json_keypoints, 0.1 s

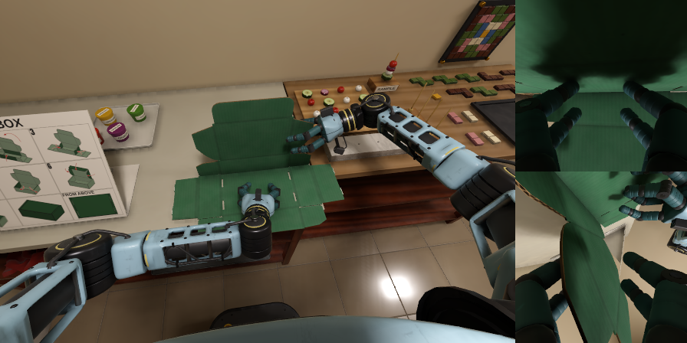R 545 -165 143, 3 92 -39, -90 19 39, 47, tips 19 -31 131, 19 32 131, -19 32 131, -19 -32 131. L 454 -58 30, 80 -15 -58, 18 98 0, 48, tips 19 32 130, 19 -32 131, -19 -32 131, -19 32 131. Base. Head -7 55. Camera 124 -10 603, 57 -7 -82, -13 -99 0
{"right": {"points": [541.5, -275.1, 189.5, 575.5, -171.1, 129.9, 514.9, -158.1, 155.9], "thumb": [19.3, -31.2, 130.8], "index": [18.6, 32.2, 131.2], "middle": [-18.6, 32.2, 131.2], "ring": [-18.6, -32.2, 131.2]}, "left": {"points": [358.5, -40.6, 100.2, 460.3, -24.7, 30.0, 448.3, -91.4, 30.1], "thumb": [18.6, 31.9, 130.5], "index": [18.6, -32.1, 130.8], "middle": [-18.6, -32.1, 131.4], "ring": [-18.6, 31.9, 131.2]}, "base": [0.0, 0.0, 0.000], "head": [-0.129, 0.952]}

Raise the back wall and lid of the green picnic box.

{"right": {"points": [569.8, -305.6, 173.3, 605.4, -202.8, 112.3, 552.0, -184.3, 150.3], "thumb": [18.2, -32.2, 130.8], "index": [18.6, 32.4, 131.3], "middle": [-18.6, 32.4, 131.3], "ring": [-18.6, -32.4, 131.3]}, "left": {"points": [359.1, -40.9, 95.9, 460.7, -23.4, 25.4, 448.7, -91.8, 25.3], "thumb": [19.6, 31.9, 130.4], "index": [18.6, -34.0, 132.1], "middle": [-18.6, -31.2, 131.1], "ring": [-18.6, 31.2, 131.1]}, "base": [0.1, 0.0, 0.000]}
